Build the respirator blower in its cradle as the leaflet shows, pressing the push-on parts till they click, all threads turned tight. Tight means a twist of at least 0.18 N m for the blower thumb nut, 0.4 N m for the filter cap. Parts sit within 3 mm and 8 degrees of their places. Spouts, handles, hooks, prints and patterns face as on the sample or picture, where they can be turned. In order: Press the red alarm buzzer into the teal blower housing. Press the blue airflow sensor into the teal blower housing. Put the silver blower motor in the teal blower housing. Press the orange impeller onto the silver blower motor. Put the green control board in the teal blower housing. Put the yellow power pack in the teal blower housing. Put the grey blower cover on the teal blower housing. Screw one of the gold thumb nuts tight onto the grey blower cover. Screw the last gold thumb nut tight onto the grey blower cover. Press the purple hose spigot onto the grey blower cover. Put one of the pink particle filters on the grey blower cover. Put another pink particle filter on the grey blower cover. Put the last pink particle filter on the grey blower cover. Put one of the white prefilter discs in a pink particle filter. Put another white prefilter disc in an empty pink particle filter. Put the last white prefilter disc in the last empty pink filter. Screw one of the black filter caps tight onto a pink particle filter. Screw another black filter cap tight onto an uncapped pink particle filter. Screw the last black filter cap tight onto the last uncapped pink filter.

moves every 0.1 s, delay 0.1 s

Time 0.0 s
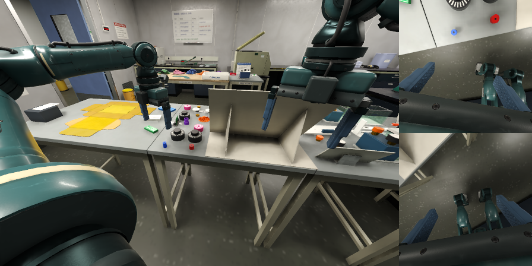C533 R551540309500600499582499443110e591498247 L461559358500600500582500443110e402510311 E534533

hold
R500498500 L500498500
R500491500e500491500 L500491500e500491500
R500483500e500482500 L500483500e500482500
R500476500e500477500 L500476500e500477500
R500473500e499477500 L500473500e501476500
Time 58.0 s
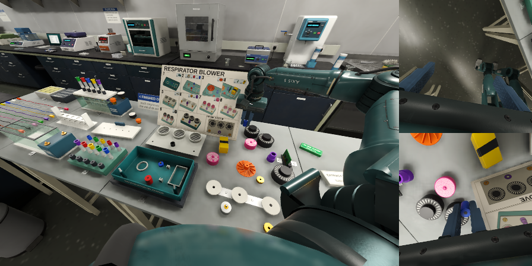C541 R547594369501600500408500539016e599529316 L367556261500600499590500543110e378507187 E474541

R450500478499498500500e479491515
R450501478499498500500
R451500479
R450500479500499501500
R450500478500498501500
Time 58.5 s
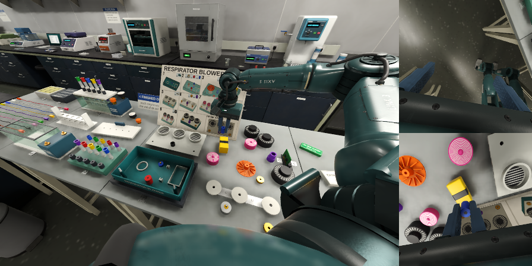C541 R520594357501600500407501537016e586525325 L367556261500600499590500543110e378507187 E474541

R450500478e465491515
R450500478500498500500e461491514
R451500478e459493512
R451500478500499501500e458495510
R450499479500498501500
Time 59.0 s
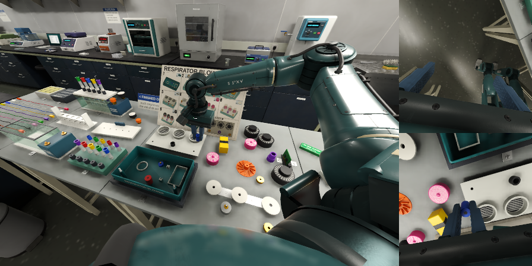C541 R496594347501600500406501534016e569522331 L367556261500600499590500543110e378507187 E474541

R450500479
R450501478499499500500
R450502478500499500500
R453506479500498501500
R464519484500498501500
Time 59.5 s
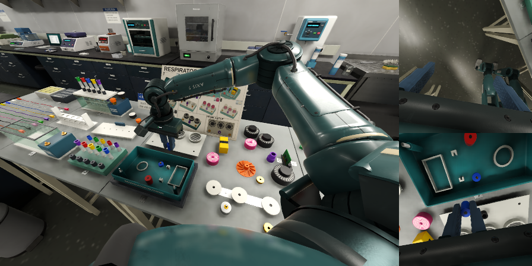C541 R469595335501600500405501532016e544521334 L367556261500600499590500543110e378507187 E474541

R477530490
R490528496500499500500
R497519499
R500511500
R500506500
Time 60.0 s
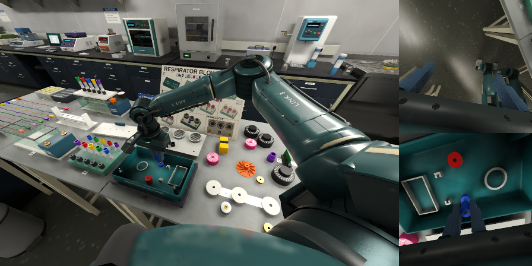C541 R460607331501600500405501530016e531528333 L367556261500600499590500543110e378507187 E474541

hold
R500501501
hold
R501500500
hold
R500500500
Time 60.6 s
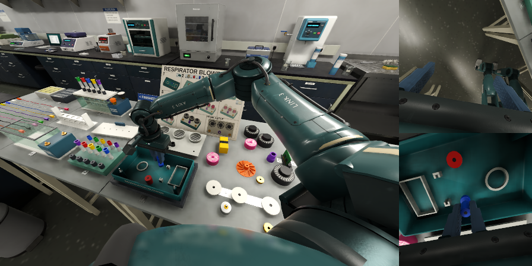C541 R460608331501600500405501530016e531529333 L367556261500600499590500543110e378507187 E474541

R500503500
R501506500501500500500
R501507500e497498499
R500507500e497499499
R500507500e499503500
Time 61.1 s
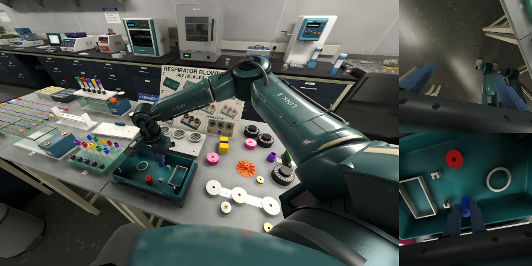C541 R461610331501600501405500530016e531529333 L367556261500600499590500543110e378507187 E474541

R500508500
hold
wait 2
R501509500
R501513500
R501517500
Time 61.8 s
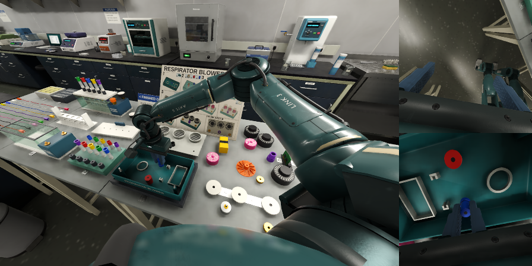C541 R460611332500600501405500530016e530529333 L367556261500600500590500543110e378507187 E474541

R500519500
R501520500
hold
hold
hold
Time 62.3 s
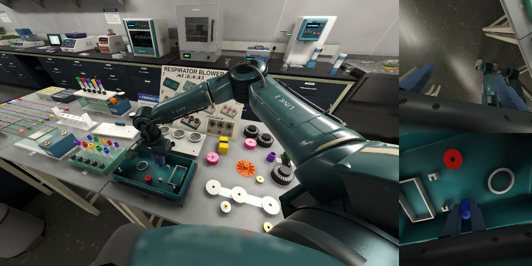C541 R460612332500600501405500530016e530530334 L367556261500600500590500543110e378507188 E474541

R501508500
R500501500499500500510
R500500500499500500508
hold
hold
R500497500
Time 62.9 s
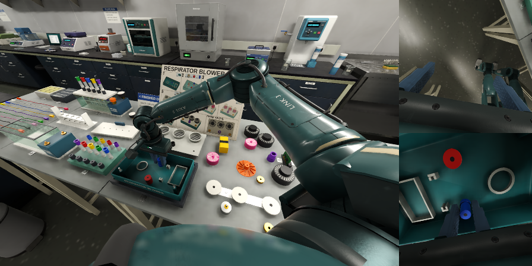C541 R460612332500600500405500530024e530530333 L367555261500600499590500543110e378507187 E474541

R500487500
R502474499
R509462498500499500500
R519456496500498500525
R534465492500498500500
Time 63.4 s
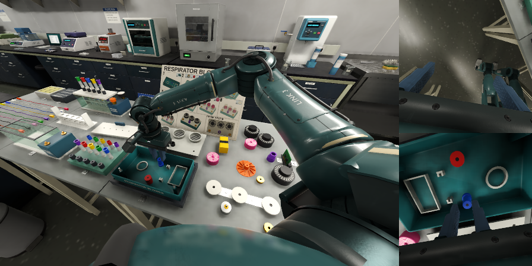C541 R463600331500600501404500529026e537522333 L367556261500600499590500543110e378507187 E474541

R546480489500498500500
R553492488
R556498488499498499500
R556501487499498499500e552497492
R556502487
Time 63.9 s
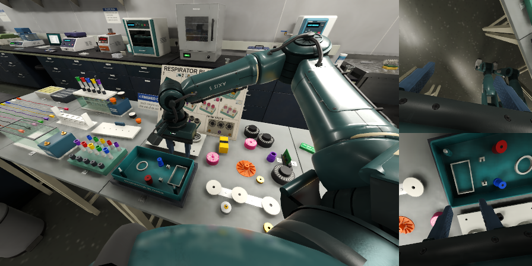C541 R489591325500600500403500525049e564518331 L367556261500600499590500543110e378507187 E474541

R556502487500499500500
R554504488500498499500
R545515490499498499500
R534525493
R520525496
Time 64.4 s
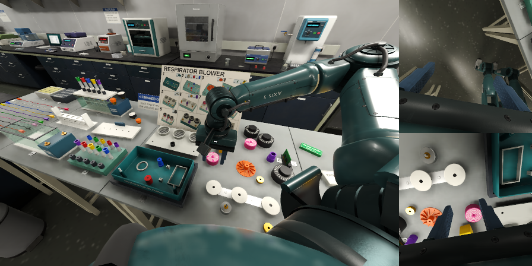C541 R515596319500600500403500523049e590525322 L367556261500600500590500543110e378507187 E474541

R507517498
R501509499
R500503500
hold
hold
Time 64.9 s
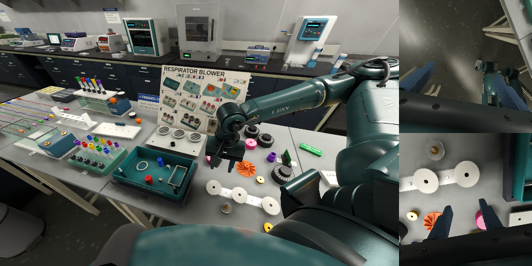C541 R519602318500600500403500523049e591527322 L367556261500600499590500543110e378507187 E474541

hold
B500503495
B501508487
B501514477
B502519468
B503523460
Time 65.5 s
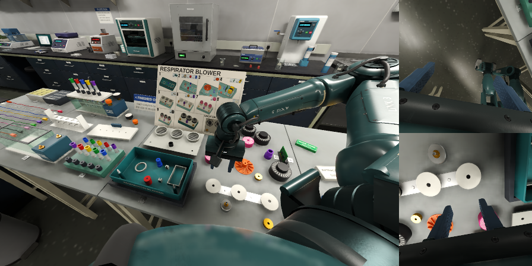C541 R519602318500600500403500523049e591527322 L367556261500600499590500543110e378507187 E474541

B504527454
B505531448
B506534443
B506535440
B506536439
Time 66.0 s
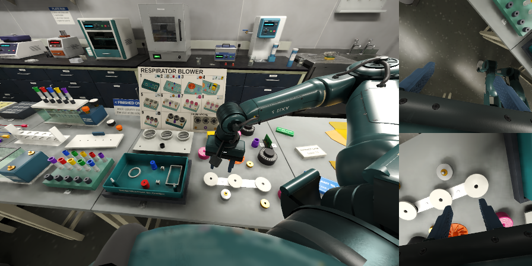C541 R519602318500600500403500523049e591527325 L367556261500600499590500543110e381507185 E474541

B506536439
B506535440
B505533443
B504531448
B504527454
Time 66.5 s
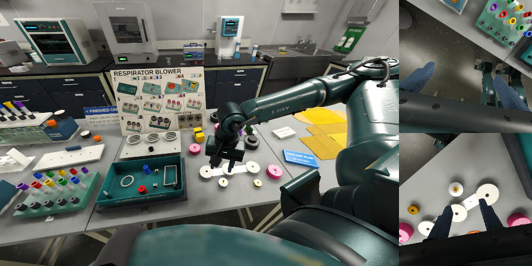C541 R519602318500600500403500523049e591527322 L367556261500600499590500543110e378507187 E474541

B504523460
B503518468
B502514477
B501508487
hold
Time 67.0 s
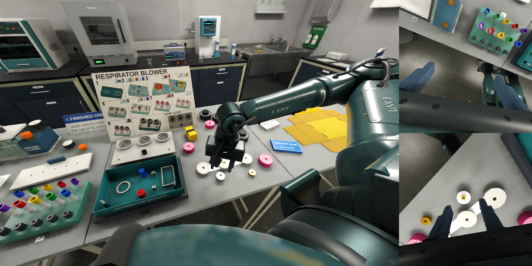C541 R519602318500600500403500523049e591527322 L367556261500600499590500543110e379507187 E474541

hold
R503510500 B500500500
R505521500
R504528500
R501529500
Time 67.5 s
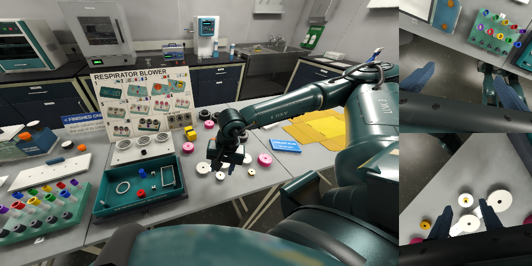C541 R520608318500600500403500523049e591529322 L367556261500600499590500543110e378507187 E474541

R500523500
R500515500
R500507500
hold
hold
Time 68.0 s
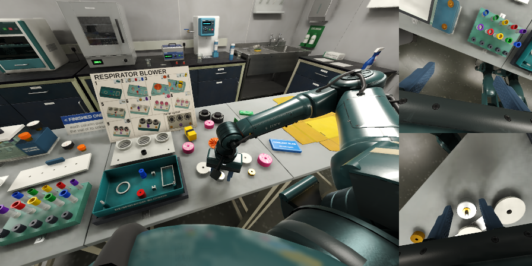C541 R520617318500600500403500523049e589533324 L367556261500600499590500543110e378507187 E474541

R500499500500500500476
hold
hold
hold
hold
hold
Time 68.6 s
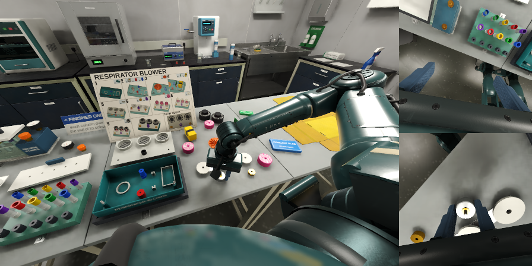C541 R520617318500600500403500523034e589533324 L367556261500600499590500543110e378507187 E474541

R500498500
R500488500
R498476500e502487497
R492463498500498500500
R483455497500497500500
R470460496500497500500
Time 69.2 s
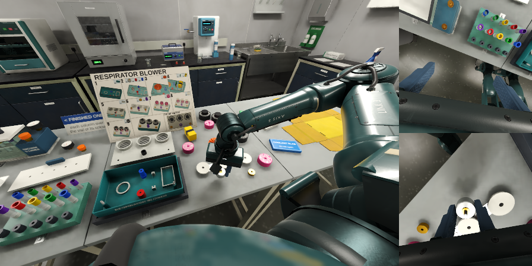C541 R518605317500600500402500521034e589527324 L367556261500600499590500543110e378507187 E474541

R458471495500497500500
R450484494e445481518
R446494493500498500500e440486516
R445498493500498500500e439492512
R445500493499498501500e442496507
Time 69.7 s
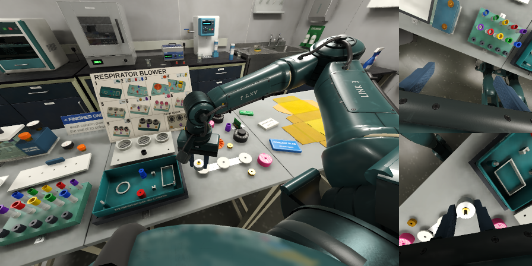C541 R496594315501600500401501517034e567518331 L367556261500600499590500543110e378507187 E474541

R446500493500498501500e445500503
R446500493500497501500e445503499
R446500493
R445500494500498501500
R446500494500498501500
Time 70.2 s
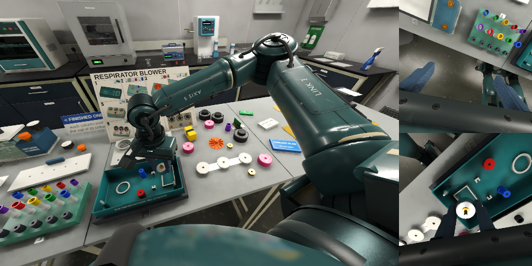C541 R467594311501600499401501513034e536518332 L367556261500600499590500543110e378507187 E474541

R446501494500497501500
R448506494501497500500
R451512494501498500500
R463525496500498501500
R479534499500498501500
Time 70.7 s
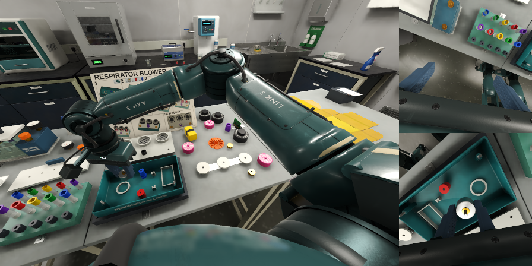C541 R436597307501600499400501508034e506527322 L367556261500600499590500543110e379507187 E474541

R491531501
R498521502501499500500
R500512501
R501506501
R501503501
